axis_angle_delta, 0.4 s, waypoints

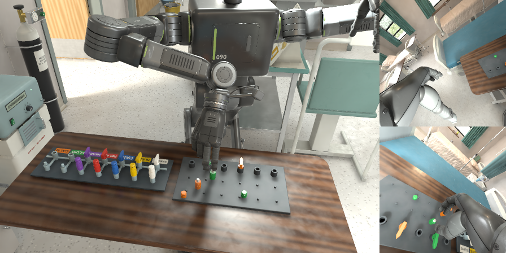R 457 -120 944, 0 0 -100, 93 -38 1, 32, tips 15 23 124, 24 70 125, 6 71 125, -10 40 66, -22 39 60. L 354 271 1225, 0 0 -100, -100 0 0, 96, tips 15 12 123, 21 -106 124, 4 -106 125, -13 -107 122, -28 -104 102. Base. Camera 1052 -239 1476, -82 8 -57, 9 100 0

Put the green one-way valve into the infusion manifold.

right position: 0.0 0.2 -1.0; rotation: 0.88 -0.43 0.20 0.2; gripper: 3.1; thumb: 0.0 0.0 0.0; index: 0.0 0.0 0.0; middle: 0.0 0.0 0.0; ring: 0.0 0.1 -0.1; little: 0.0 0.0 0.0
left position: 0.0 -0.2 0.0; rotation: 0.41 -0.91 -0.06 0.1
base: 0.0 0.0 0.0
